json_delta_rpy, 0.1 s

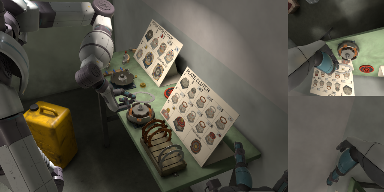R 700 -599 1232, 66 74 11, 74 -62 -24, 119, tips 21 -14 152, 30 130 154, 6 130 155. L 491 25 1010, 93 25 -28, 14 45 88, 0, tips 21 -50 152, 26 -64 154, 9 -56 79. Camera 264 -1004 1827, 21 77 -61, 96 -26 0

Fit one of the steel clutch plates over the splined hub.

{"left": {"position": {"x": -0.5, "y": 6.8, "z": -13.8}, "rotation": {"roll": 2.2, "pitch": -0.1, "yaw": -0.4}}}
